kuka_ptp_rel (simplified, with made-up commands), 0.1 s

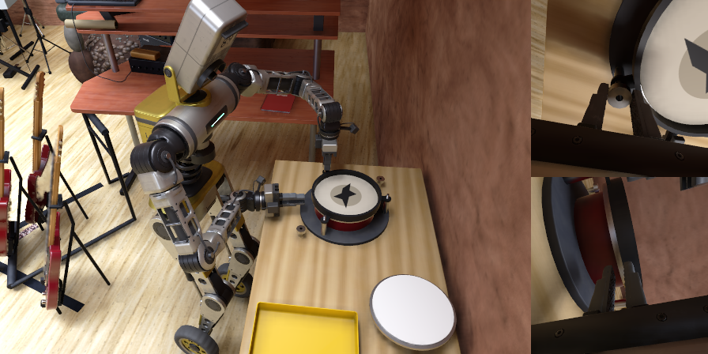R joints 26 15 -99 102 -69 -70 7, 342 92 67, 90 44 0, 0 0 100, 13. L joints 48 57 -52 119 -109 101 75, 376 248 114, 0 0 -100, 38 -93 0, 29. Torso joints 449. Base. Camera 691 -867 1060, -34 67 -66, 91 42 -3

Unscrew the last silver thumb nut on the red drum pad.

L: PTP_REL {A1 -0.60, A2 -0.28, A3 0.79, A4 0.01, A5 -0.29, A6 0.45, A7 11.18}
L: GRIP(17.8)
